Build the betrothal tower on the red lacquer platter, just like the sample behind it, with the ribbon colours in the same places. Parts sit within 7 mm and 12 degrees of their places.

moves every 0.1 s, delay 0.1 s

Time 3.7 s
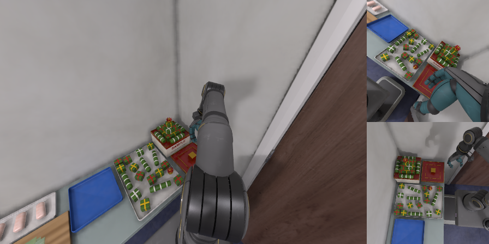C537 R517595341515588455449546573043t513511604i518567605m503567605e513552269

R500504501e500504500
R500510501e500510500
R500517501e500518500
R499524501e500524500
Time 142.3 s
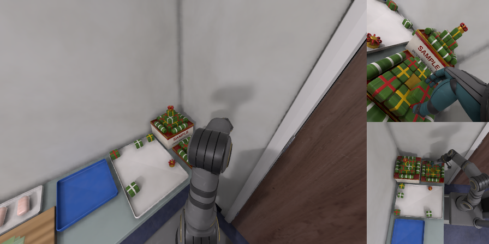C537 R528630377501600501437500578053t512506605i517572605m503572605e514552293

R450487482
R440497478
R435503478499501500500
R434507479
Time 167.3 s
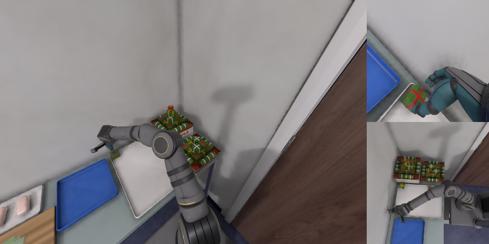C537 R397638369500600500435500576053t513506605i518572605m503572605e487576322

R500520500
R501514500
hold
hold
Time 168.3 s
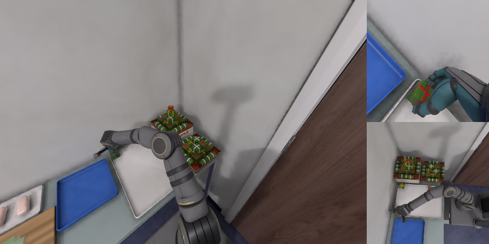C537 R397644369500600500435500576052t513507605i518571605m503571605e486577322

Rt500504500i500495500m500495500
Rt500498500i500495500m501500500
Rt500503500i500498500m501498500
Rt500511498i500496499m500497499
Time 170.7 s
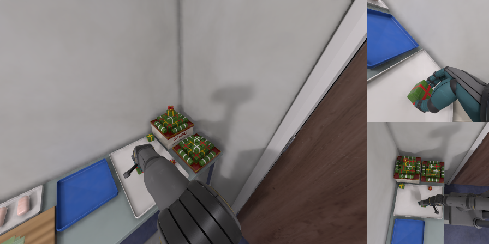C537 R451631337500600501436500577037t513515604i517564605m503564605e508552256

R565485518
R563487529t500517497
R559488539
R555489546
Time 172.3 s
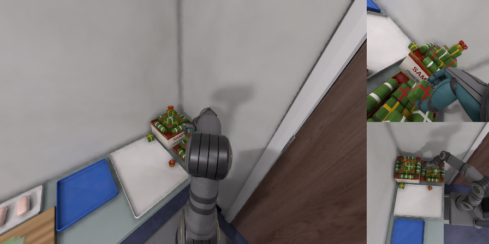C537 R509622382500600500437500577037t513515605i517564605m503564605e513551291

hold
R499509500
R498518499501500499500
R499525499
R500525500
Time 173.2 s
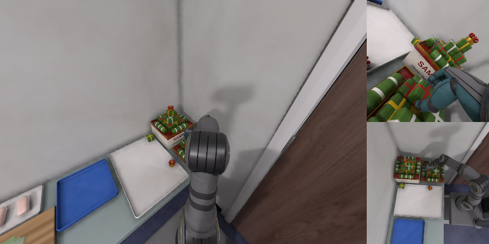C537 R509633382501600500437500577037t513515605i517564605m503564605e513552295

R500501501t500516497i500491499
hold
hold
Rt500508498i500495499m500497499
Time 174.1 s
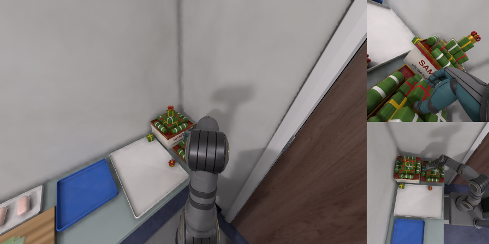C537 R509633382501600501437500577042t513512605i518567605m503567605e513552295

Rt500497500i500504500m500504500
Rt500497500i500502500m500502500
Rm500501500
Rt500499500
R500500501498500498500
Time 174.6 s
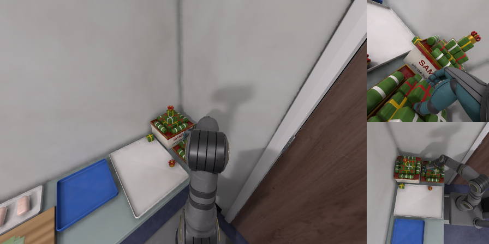C537 R509633382501600501437500577048t513509605i518569605m503569605e513552295

R499499501494500495500
R499498502489500492500
R498496502486500489500
R500496502484500488500
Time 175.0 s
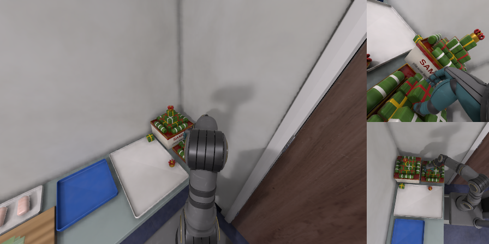C537 R509633382506600493437509577048t512509605i518569605m503569605e512553297

R501496500484500487500
R504497497487500489500
R507498492
R509499491
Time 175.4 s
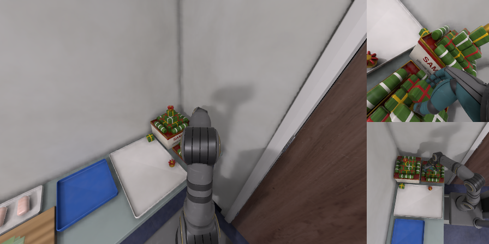C537 R510632381519595477439530574048t512509605i518569605m503569605e510554301

R506499493
R503499497499500500500
hold
R500500500
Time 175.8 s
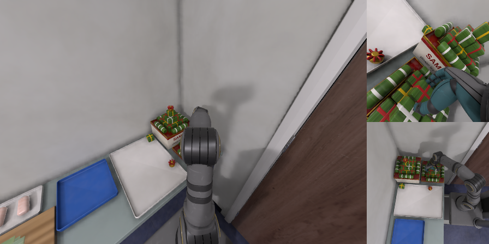C537 R512632379520595475440532573048t512509605i518569605m503569605e510554300

hold
Rt500498500i500503500m500503500
R499498501
R498494502
R498481503
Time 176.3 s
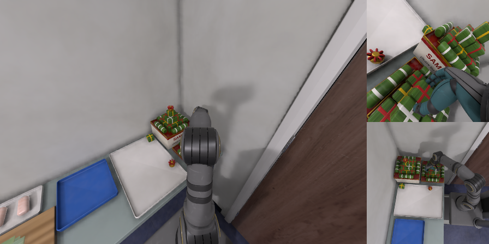C537 R512631379520595475440533573052t512507605i518572605m503572605e510554300

R495468502
R485456500501501501500
R470452498503501502500
R453461496504502503500
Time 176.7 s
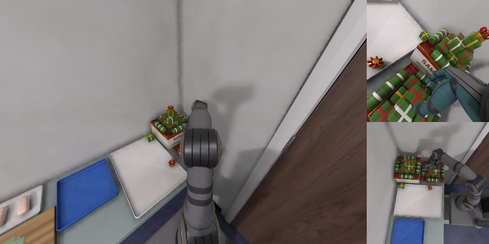C537 R508619379520595476440531574053t512507605i518572605m503572605e510553296

R439473495506502504500
R431485497506502505500
R428491500507502506500
R428497506508502507500
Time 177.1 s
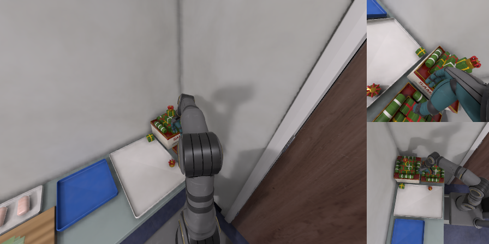C537 R487612379514597482440523577053t512507605i518572605m503572605e507551292

R429502512508503507500
R433510521509503507500
R438517530509503507500
R445526538508502507500
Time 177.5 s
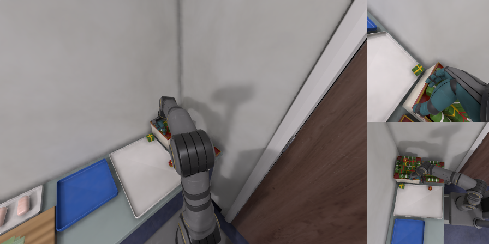C537 R464614385507599491442511581053t512507605i518572605m503572605e503553296

R451533542507502506500
R457542542506502505500
R462547539506502504500
R469547532
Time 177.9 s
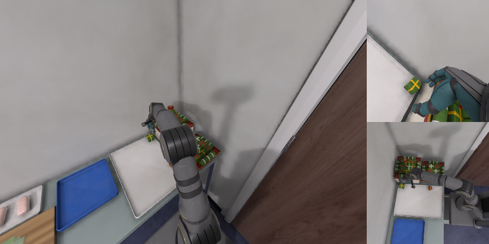C537 R449626398501600497443503582053t512507605i518572605m503572605e495561309

R477541524
R487527515
hold
R499505503
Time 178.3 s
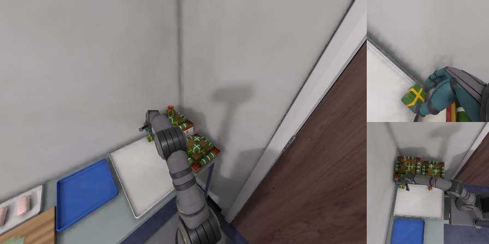C537 R443636404500600499444501583053t512507605i518572605m503572605e490568316

hold
hold
hold
hold
hold
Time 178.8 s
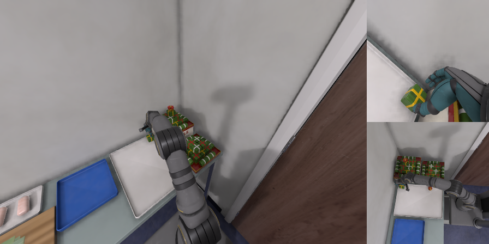C537 R443637404500600500444500583053t512507605i518572605m503572605e490568316

R501499500
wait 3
R500507500
R500515500
R500521501
R501521501
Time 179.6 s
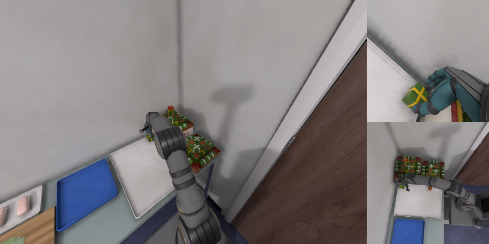C537 R443641404500600500444500583053t512507605i518572605m503572605e490569317

R501514501
R501508500
hold
hold
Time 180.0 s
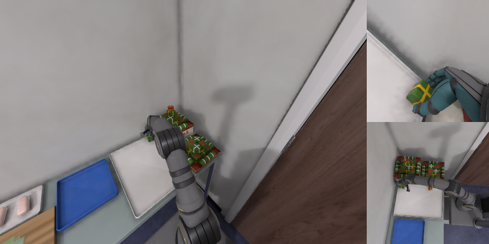C537 R443644405500600500444500583053t512507605i518572605m503572605e490570318

hold
Rt500503500i500497500m501497500
Rt500505500i500494500m501492500
Rm500495500
Rt500505500i500495500m500495500
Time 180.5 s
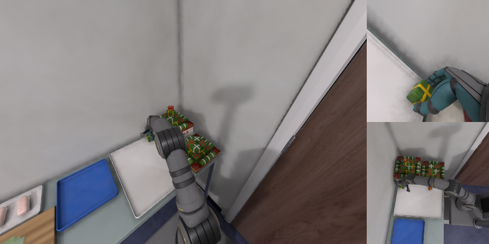C537 R443644405500600500444500583046t513510605i518569605m504568605e490570318

Rt500504500i500495500m500495500
Rt500499500i500500501m500499500
Rt501506499i500497500m500498499
Rt501513498i500493499m500497499
R501499498t501517497i500490498m500495498
R506496489
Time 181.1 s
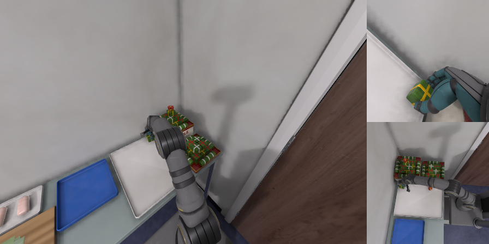C537 R443644405500600500444500583040t513513604i518565605m504565605e490570318

R513492476500499500500t501516497i500489498m500493498
R522488461m500493499
R528485450500498500500
R532483444t501516497
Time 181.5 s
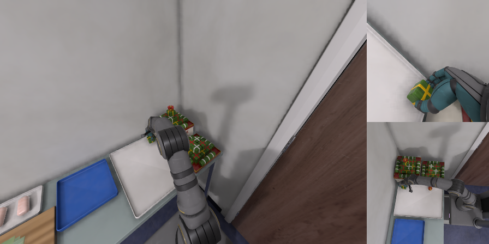C537 R447642396500600500443500582037t513514604i518564605m503564605e495561309

R535482442
R539481444499498500500
R543480447
R548479454499498499500
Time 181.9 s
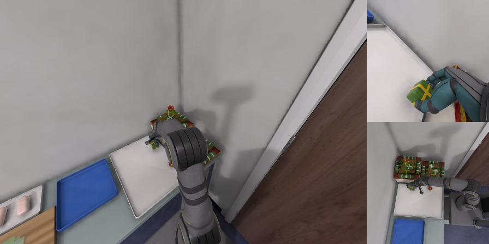C537 R457637380499600501442499581037t513514604i518563605m503564605e503553297

R552478460499498499500
R558477471
R562477483499498500500
R564478498499498500500
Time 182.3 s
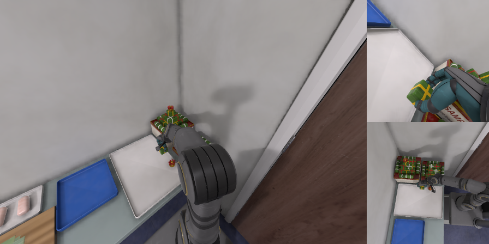C537 R476629365500600501440499580037t513514604i518563605m503564605e511549275

R564479510499498500500
R564480520499498500500
R564481526
R563482529500498499500
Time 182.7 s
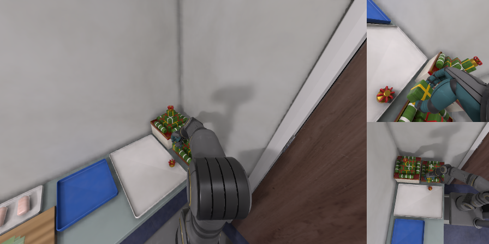C537 R494623367499600500439499579037t513514604i518563605m503564605e513549275

R561484529
R552493525500499499500
R540502519
R524506512
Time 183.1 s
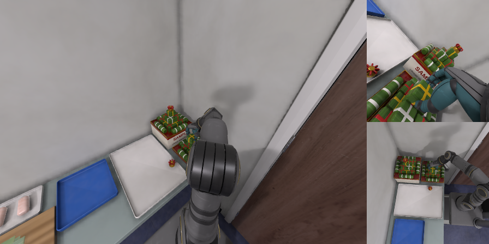C537 R516618376500600500437500578037t513514604i518563605m503564605e513550287

R512505506
hold
hold
hold
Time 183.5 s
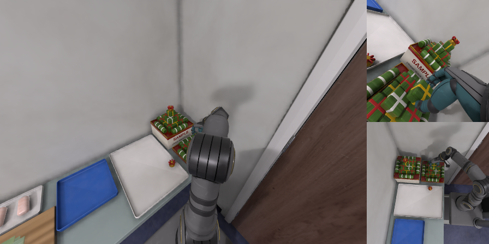C537 R521619378500600500437500578037t513514604i518563605m503564605e514551290

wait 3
R499499501
hold
hold
R499500500
R499500500
hold
hold
R500506500
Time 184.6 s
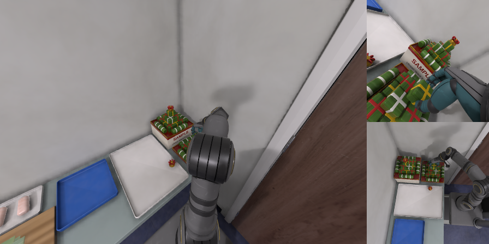C537 R520619378500600500437500578037t513514604i518563605m503564605e514551289

R500511500
R500515500
R500514500
hold
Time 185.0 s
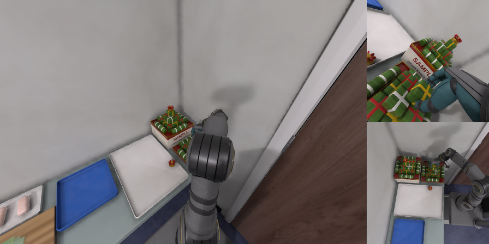C537 R520623378500600500437500578037t513514604i518563605m503564605e514551291

hold
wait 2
Rt500512498i499492499m500495499
Rt500504500i500497500m500498500
Rt500499500i500501500m500501500
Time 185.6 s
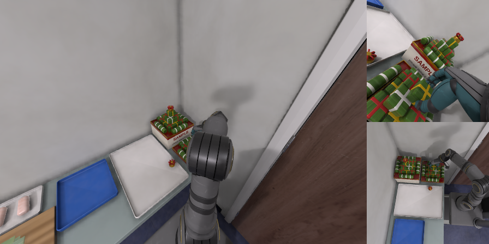C537 R521624378500600500437500578038t513514604i518564605m503564605e514551291

Rt500499500i500501500m500501500
Rt500499500i500502500m500502500
Rt500498500i500502500m500502500
Rt500496500i500505500m500505500
Rt500496500
Rt500498500
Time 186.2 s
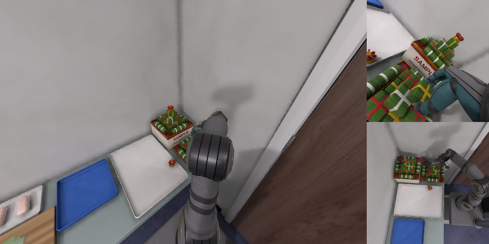C537 R521624378500600500437500578045t512510604i518567605m503567605e514551291

R499501501
R499499500
R497491499
R493482496500498500500
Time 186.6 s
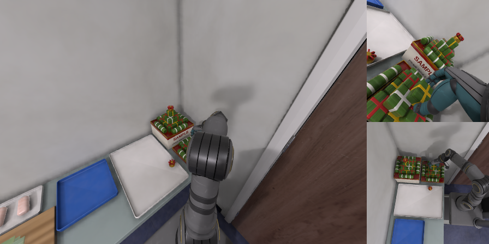C537 R520624378500600500437500578050t512508604i518570605m503570605e514551290

R480487487500495500500
R466499478500491500500
R456512471500489500500
R452518468500487500500
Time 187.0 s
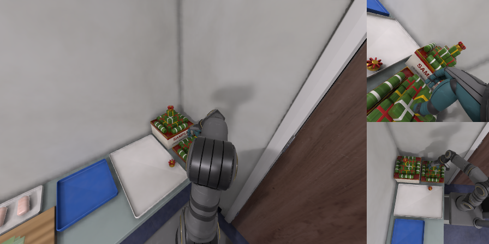C537 R511622372500600500431500573050t512508604i518570605m503570605e513550284

R451520467500487500500
R451521467499486500500
R452522467499487500500
R454523469499487501500
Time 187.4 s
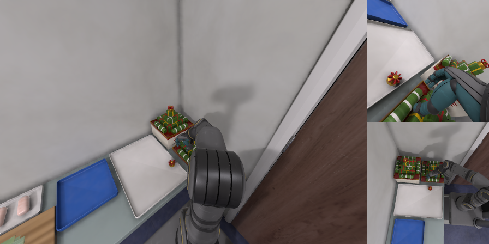C537 R497628363501600500422500563050t512508604i518570605m503570605e513549278

R462524474500490501500
R472522481
R484515489500497500500
R493508495
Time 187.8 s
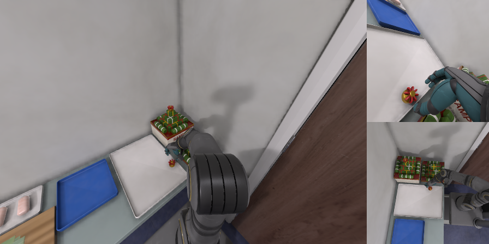C537 R485636355500600500416500554050t512508604i518570605m503570605e513549276

hold
hold
hold
R500513500
R499525500
